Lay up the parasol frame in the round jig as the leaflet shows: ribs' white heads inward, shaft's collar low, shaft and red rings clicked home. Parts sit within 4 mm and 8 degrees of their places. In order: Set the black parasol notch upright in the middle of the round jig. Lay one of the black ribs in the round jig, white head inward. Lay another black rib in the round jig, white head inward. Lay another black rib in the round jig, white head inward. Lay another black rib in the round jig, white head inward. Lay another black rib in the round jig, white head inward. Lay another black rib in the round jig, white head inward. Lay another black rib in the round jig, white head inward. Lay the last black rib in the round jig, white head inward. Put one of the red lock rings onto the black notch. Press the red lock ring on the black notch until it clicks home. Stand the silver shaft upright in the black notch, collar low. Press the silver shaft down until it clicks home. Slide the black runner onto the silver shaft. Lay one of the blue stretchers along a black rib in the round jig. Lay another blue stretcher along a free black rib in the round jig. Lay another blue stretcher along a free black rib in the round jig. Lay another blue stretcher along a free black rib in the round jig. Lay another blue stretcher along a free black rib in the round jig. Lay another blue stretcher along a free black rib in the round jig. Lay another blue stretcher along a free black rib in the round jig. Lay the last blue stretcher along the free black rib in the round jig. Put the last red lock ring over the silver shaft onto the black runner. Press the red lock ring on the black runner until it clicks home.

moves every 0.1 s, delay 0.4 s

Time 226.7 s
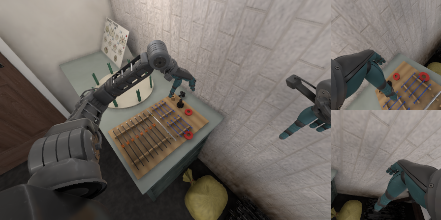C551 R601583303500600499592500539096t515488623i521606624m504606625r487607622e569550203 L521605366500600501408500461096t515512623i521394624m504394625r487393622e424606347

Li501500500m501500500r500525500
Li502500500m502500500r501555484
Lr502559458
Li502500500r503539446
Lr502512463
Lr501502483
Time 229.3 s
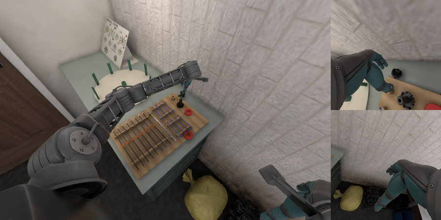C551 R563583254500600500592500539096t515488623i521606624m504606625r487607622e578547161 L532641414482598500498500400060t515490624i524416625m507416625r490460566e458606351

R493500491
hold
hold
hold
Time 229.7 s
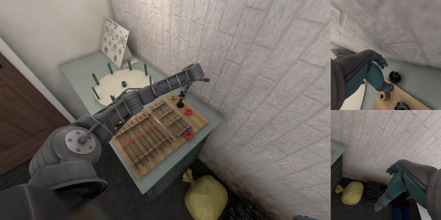C551 R555583242500600500592500539096t515488623i521606624m504606625r487607622e576543153 L533646417481598498505499400060t515490624i524416625m507416625r490460566e464607350

hold
L500504500
L500508501
L500515501
L500520501501500500500
L499522501
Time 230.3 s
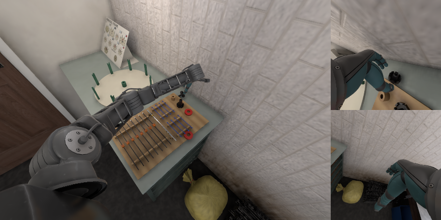C551 R554583242500600500592500539096t515488623i521606624m504606625r487607622e575543152 L533646417481598499505500400060t515490624i524416625m507416625r490460566e464607350

L499519501
L498514500500500499500
L499509500
hold
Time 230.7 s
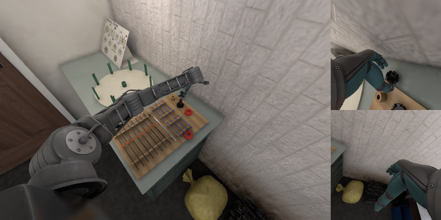C551 R554583242500600500592500539096t515488623i521606624m504606625r487607622e575543152 L533653418481598499505500400060t515490624i524416625m507416625r490460566e464610348

hold
hold
L499501500t500494500i500505500m500505500
L499502500
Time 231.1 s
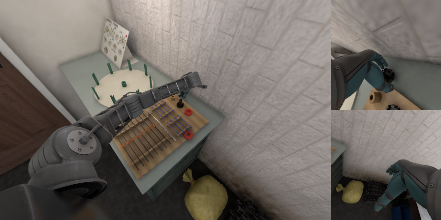C551 R554583242500600500592500539096t515488623i521606624m504606625r487607622e575543152 L533658418482598499505500400060t515490624i524416625m507416625r490460566e463611348

Li500505500m500505500
Lt500496500i500505500m500505500
Lt500496500i500505500m500505500
Li500505500m500505500
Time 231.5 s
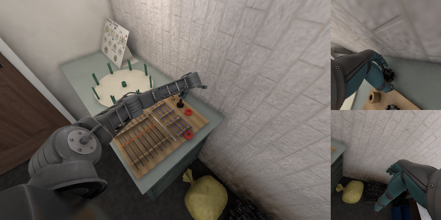C551 R554583242500600500592500539096t515488623i521606624m504606625r487607622e575543152 L533658418482598499505500400052t515486624i524419625m507419625r490460566e463611348

Lt500501500i500502500m500505500
Lt500498500m500501500
Lt500492499i500503500m499502499r500500498
Lt501485498i499506499m499504499r500500497
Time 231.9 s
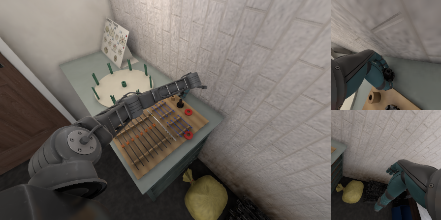C551 R554583242500600500592500539096t515488623i521606624m504606625r487607622e575543152 L533658418482598499505500400044t515484625i524425626m507425626r490460566e463611348

Lt501484497i499507499m500506498r500500497
Lt501485497i499509498m500508498r500500497
Lr500500497
L500499500r500500497
L500496500t501485497r500500497
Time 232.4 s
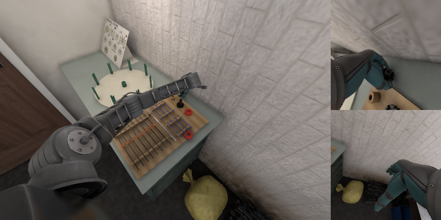C551 R554583242500600500592500539096t515488623i521606624m504606625r487607622e575543152 L533658418482598499505500400042t515482624i524425626m506425625r490460564e463611348

L499490500
L499482500r500499497
L494475498500503498500
L488469494499508494500e464489510
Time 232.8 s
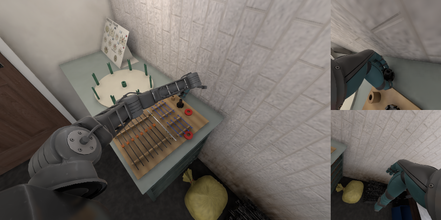C551 R554583242500600500592500539096t515488623i521606624m504606625r487607622e575543152 L533658418482598499505500400041t515482624i524426625m506426625r490460560e463611348

L480470491499512491500r500499499e446482512
L477475489499514490500e440476510
L477481489498515490500
L479484488497515490500r500499499
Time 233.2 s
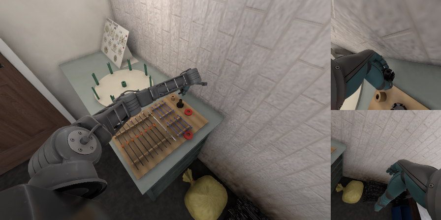C551 R554583242500600500592500539096t515488623i521606624m504606625r487607622e575543152 L531649417485599500501500400041t515482624i524426625m506426625r490459557e456608350

L482486488497514490500e453480497
L483489489497513491500e463496491
L483492489497512492500
L481492489496513491500
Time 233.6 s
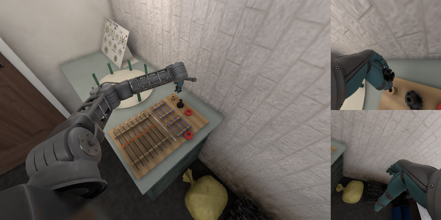C551 R554584242500600500592500539096t515488623i521606624m504606625r487607622e575543152 L522640412499600500480500402041t515482624i524426625m506426625r490458556e433598353

L474490486494517489500
L465488484492521486500
L460488482491524485500
L460489481490524485500
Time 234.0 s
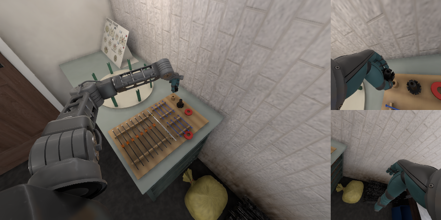C551 R554583242500600500592500539096t515488623i521606624m504606625r487607622e575543152 L516636407510599495462500407041t515482624i524426625m506426625r490457556e420599348

L462491482489525487500
L463494482488525488500
L463496482486525489500
L464499482485525490500
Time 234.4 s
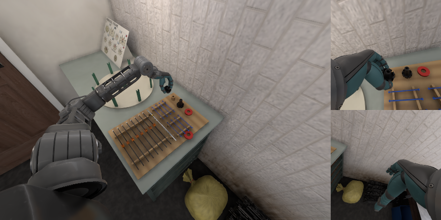C551 R554583242500600500592500539096t515488623i521606624m504606625r487607622e575543152 L501631400525594478436499423041t515482624i524426625m506426625r490457556e409612335

L467502483486523492500
L472505485487520494500
L479506489491514497500
L487506493494509499500
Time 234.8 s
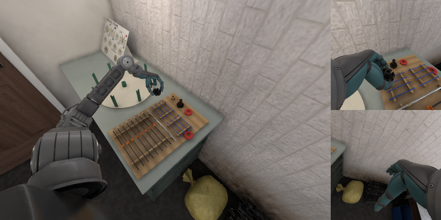C551 R554583242500600500592500539096t515488623i521606624m504606625r487607622e575543152 L486629391527584453414500450041t515482624i524426625m506426625r490457556e408616330

L494503496
hold
L500500500
L500501501500500500500
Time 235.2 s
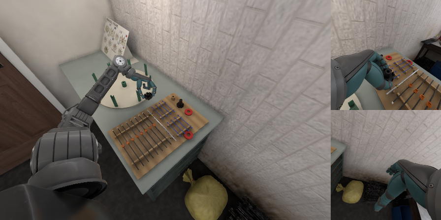C551 R554583242500600500592500539096t515488623i521606624m504606625r487607622e575543152 L477631386521575438405500469041t515482624i524426625m506426625r490457556e409616331

hold
hold
R500498500 L501498500
R500494500e500494501 L500494500e498492500
R500488500e500487501 L500488500e498486500
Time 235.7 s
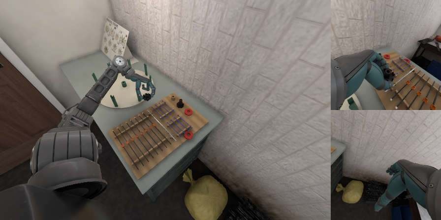C551 R554583242500600500592500539096t515488623i521606624m504606625r487607622e575543152 L476631386520575436405500470041t515482624i524426625m506426625r490457556e409616331

R500482501e500481501 L500482500e499480500
R500478500e500478500 L500477500e500479500
R500472500e499475500 L500472500e500476501
R500473500e499476500 L500473500e500476501
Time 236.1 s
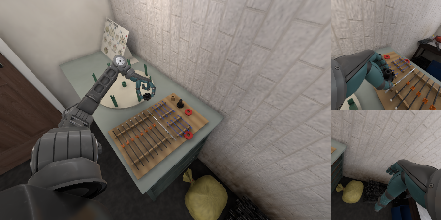C551 R554581242500600499592500539096t515488623i521606624m504606625r487607622e575541152 L476629386520575437405500470041t515482624i524426625m506426625r490457556e408614332

R500476500e500477501 L500476500e500477500
R500478500e500478500 L500478500e500477500
R500478500e500477500 L500478500e500478500
R500479500e500478500 L500479500e500478500
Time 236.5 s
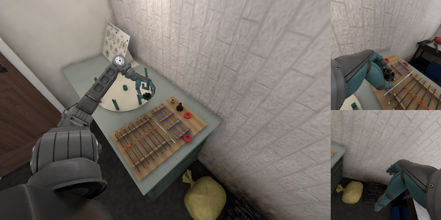C551 R550583239500600500593500538096t515488623i521606624m504606625r487607622e570544150 L474631384519575436404500471041t515482624i524426625m506426625r490457556e406617331

R500478500e500478500 L500478500e500478500
R500478500e500478500 L500478500e500478500
R500479500e500478500 L500478500e500478500
R500477500e500478500 L500477500e500478500
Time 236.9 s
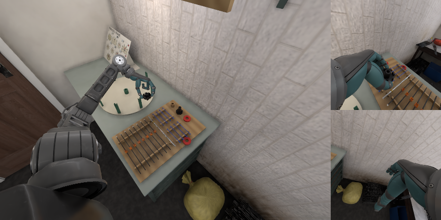C551 R555584241500600500592500539096t515488623i521606624m504606625r487607622e576545152 L477632385520575437405500470041t515482624i524426625m506426625r490457556e409618331

R500478500e500478500 L500479500e500478500
R500478500e500478500 L500478500e500478500
R500478500e500478500 L500478500e500478500
R500478500e500478500 L500478500e500478500
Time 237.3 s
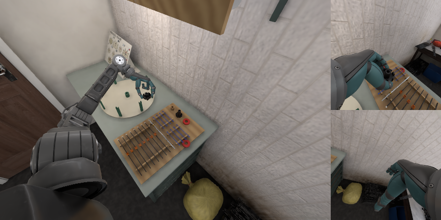C551 R551582239500600500592500538096t515488623i521606624m504606625r487607622e572543149 L475630383519575436404500471041t515482624i524426625m506426625r490457556e406615330

R500479500e500478500 L500479500e500478500
R500480500e500478500 L500479500e500478500
R500482500e501480500 L500482500e500479499
R500486500e501483501 L500486500e500482499
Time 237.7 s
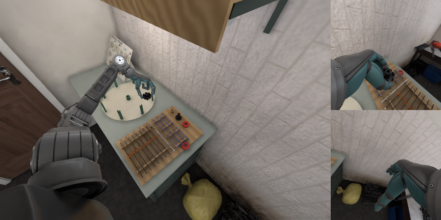C551 R553580240500600500592500539096t515488623i521606624m504606625r487607622e575540150 L475628383520575437405500470041t515482624i524426625m506426625r490457556e407613329

R500493500e501490501 L500493500e500489499
hold
hold
hold
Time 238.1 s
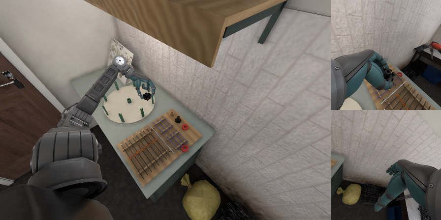C551 R551583240500600500592500539096t515488623i521606624m504606625r487607622e573542150 L473631383520575437405500469041t515482624i524426625m506426625r490457556e405615328

Lt500485498
hold
R500499500 B500501500
B498506500
L500499500 B495516500
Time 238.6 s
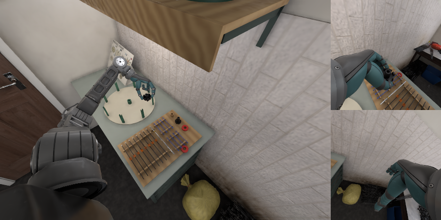C551 R556588238500600499592500540096t515488623i521606624m504606625r487607622e578547149 L476636381521575437405500469041t515482624i524426625m506426625r490457556e409620326

B491529500
B487540500
B484549500
B482557501
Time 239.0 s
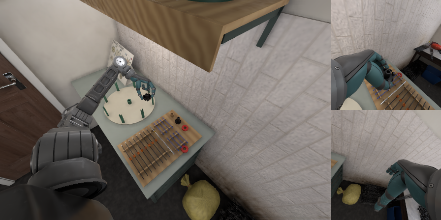C551 R555588239500600499592500540096t515488623i521606624m504606625r487607622e576547151 L476636382521575437405500469041t514482624i524426625m506426625r490457556e407620328

B480563501
B479567500
B479568500
B479567500
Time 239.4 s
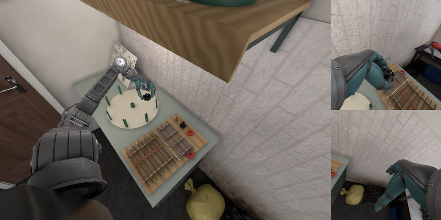C551 R547585241500600499593500538096t515488623i521606624m504606625r487607622e565545154 L471634386519575436404500471041t514482624i524426625m506426625r490457556e400617335

Lt502484497 B479564500
B481559500
B484552500
B487544501
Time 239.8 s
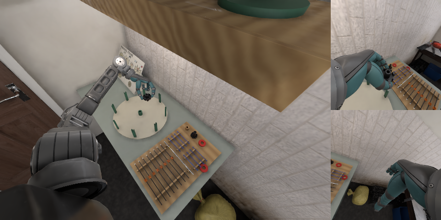C550 R547586248500600500592500539096t515488623i521606624m504606625r487607622e567546161 L469634391520575437405500469041t514482624i524426625m506426625r490457556e399618339

B489534500
B492523500
B497511500
hold
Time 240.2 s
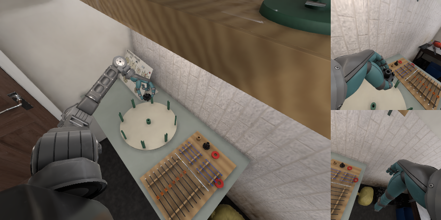C551 R549586244500600500592500540096t515488623i521606624m504606625r487607622e571545156 L470633387521575437405500469041t514482624i524426625m506426625r490457556e401618333

hold
hold
hold
hold
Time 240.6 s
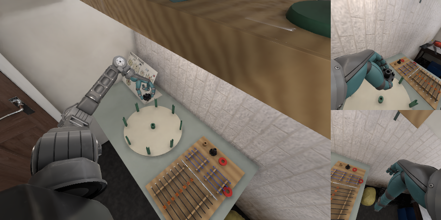C552 R551586239500600500592500539096t515488623i521606624m504606625r487607622e572545149 L474633382520575436405500470041t514482624i524426625m506426625r490457556e406618328

hold
hold
L500507500
L500516500
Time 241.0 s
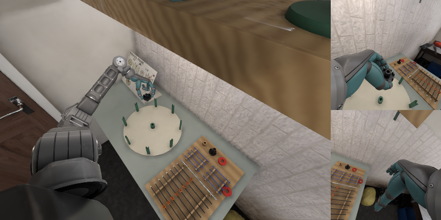C552 R551586238500600500592500539096t515488623i521606624m504606625r487607622e572545149 L474634382520575436405500470041t514482624i524426625m506426625r490457556e406618328

L499532499
L499546500
L499557500
L499561499
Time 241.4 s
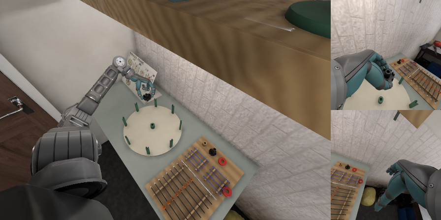C552 R551586238500600500592500539096t515488623i521606624m504606625r487607622e572545149 L474635382520575436405500470041t514482624i524426625m506426625r490457556e406618328

L499562499
L499562500e513509500
L500559500501500501500
L499553500
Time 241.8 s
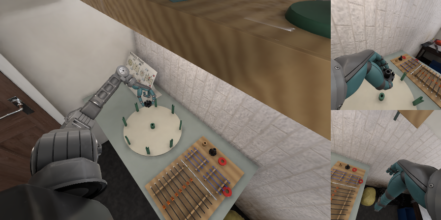C552 R551586238500600500592500539096t515488623i521606624m504606625r487607622e572545149 L473654382520574436405500470041t514482624i524426625m506426625r490457556e409623325

L500540499
L500526500
L500511501
L499503501
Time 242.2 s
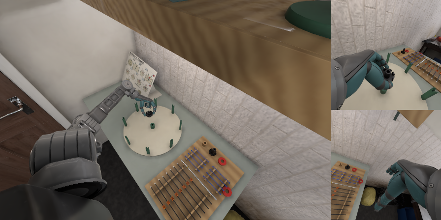C552 R551586238500600500592500539096t515488623i521606624m504606625r487607622e572545149 L473678382520574436404500470041t514482624i524426625m506426625r490457556e415627325

hold
hold
L500500500
hold
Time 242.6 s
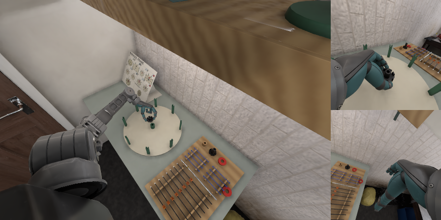C552 R551586238500600500592500539096t515488623i521606624m504606625r487607622e572545149 L473688382520574436405500470041t514482624i524426625m506426625r490457556e418628326

hold
L501502499
L503504498
L506506497
L508508496500501500500t503484497
L507507497
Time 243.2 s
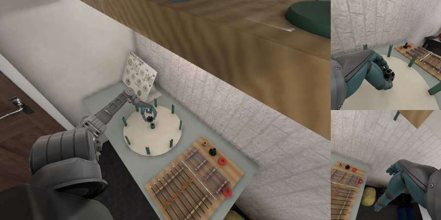C552 R551586238500600500592500539096t515488623i521606624m504606625r487607622e572545149 L473688382520575436405500470041t514482624i524426625m506426625r490457556e418628326

L504506497
L502503499
hold
hold
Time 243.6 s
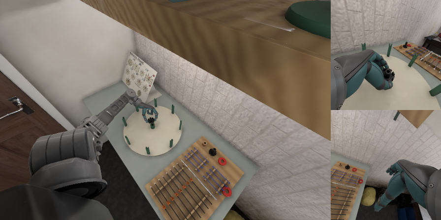C552 R551586238500600500592500539096t515488623i521606624m504606625r487607622e572545149 L476691380519575436404500471041t516482624i524426625m506426625r490457556e420629326

hold
Lt500485497
hold
hold
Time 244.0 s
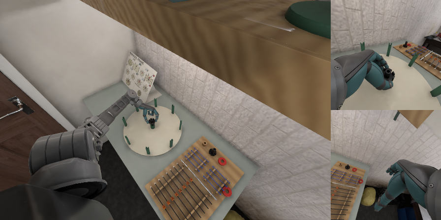C552 R551586238500600500592500539096t515488623i521606624m504606625r487607622e572545149 L476692380519575436404500471041t516482624i524426625m506426625r490457556e420630326

L500501500
L499503500500501499500
L499505500
L500505500500501499500
hold
